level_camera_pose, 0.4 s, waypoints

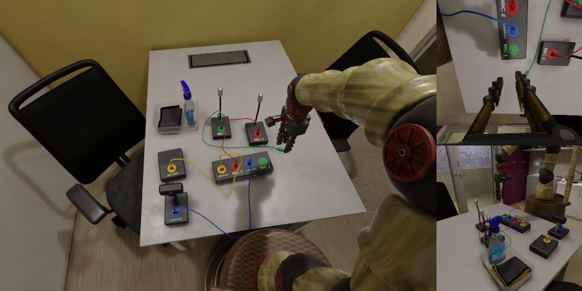R 253 664 416, 9 100 1, -21 1 98, 29. Base. Head 3 58. Camera 851, 0 85 53, 100 0 0
R563666354509600501479501598029 B500500500 E500500

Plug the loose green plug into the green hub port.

R570682373520598494529500596029 E499500
